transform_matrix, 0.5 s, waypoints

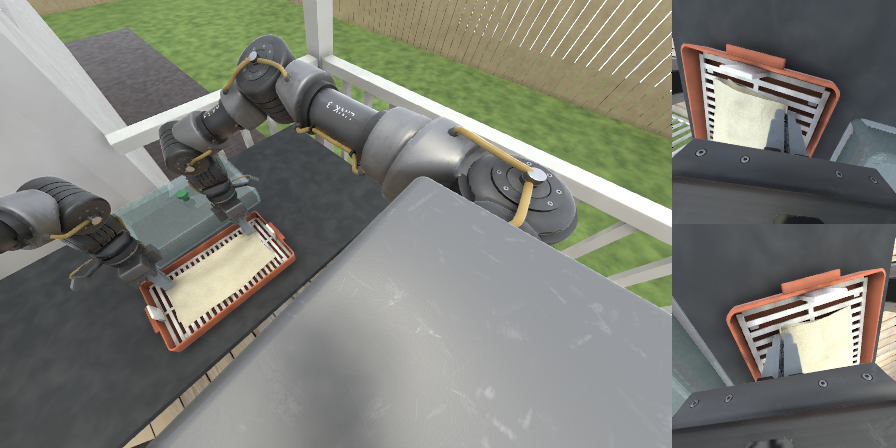R 525 -124 40, -30 2 -95, -95 6 30, 3. L 544 114 41, -29 2 -96, 95 -7 -29, 3. Base. Camera 98 -51 616, 36 -39 -84, -73 -68 0
right matrix: -0.067 -0.953 -0.297 0.525 -0.998 0.063 0.022 -0.124 -0.002 0.298 -0.955 0.040; gripper: 0.003
left matrix: 0.074 0.954 -0.292 0.544 0.997 -0.072 0.018 0.114 -0.004 -0.292 -0.956 0.041; gripper: 0.003
base: 0.000 0.000 0.000

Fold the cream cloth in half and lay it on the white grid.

right matrix: -0.067 -0.952 -0.297 0.528 -0.998 0.063 0.022 -0.125 -0.002 0.298 -0.954 0.042; gripper: 0.005
left matrix: 0.075 0.954 -0.290 0.546 0.997 -0.072 0.021 0.113 -0.001 -0.291 -0.957 0.041; gripper: 0.004
